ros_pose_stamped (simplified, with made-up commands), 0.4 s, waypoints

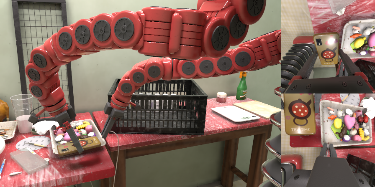R 477 416 68, 26 35 -90, 97 -8 24, 9. L 396 527 86, 1 -37 -93, 100 7 -2, 72. Camera -387 586 484, 90 -34 -27, -35 -94 1
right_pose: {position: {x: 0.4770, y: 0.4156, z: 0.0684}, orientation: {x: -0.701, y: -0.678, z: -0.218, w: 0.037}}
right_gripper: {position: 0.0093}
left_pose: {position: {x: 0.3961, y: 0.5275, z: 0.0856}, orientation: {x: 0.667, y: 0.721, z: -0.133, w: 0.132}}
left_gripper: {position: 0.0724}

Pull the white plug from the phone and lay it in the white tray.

right_pose: {position: {x: 0.5054, y: 0.4462, z: 0.0333}, orientation: {x: -0.698, y: -0.630, z: -0.331, w: 0.080}}
right_gripper: {position: 0.0001}
left_pose: {position: {x: 0.3962, y: 0.5329, z: 0.0863}, orientation: {x: 0.672, y: 0.719, z: -0.130, w: 0.124}}
left_gripper: {position: 0.0625}
